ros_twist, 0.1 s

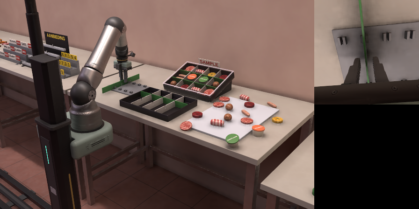R 547 301 40, 0 0 -100, 7 -100 0, 24. Base. Camera -832 -1302 762, 66 64 -39, 68 -73 -3

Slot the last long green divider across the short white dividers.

twist: {linear: {x: -0.004, y: -0.001, z: -0.037}, angular: {x: 0.00, y: 0.00, z: 0.00}}
gripper: {position: 0.024}
cmd_vel: {linear: {x: 0.000, y: 0.000}, angular: {z: 0.00}}
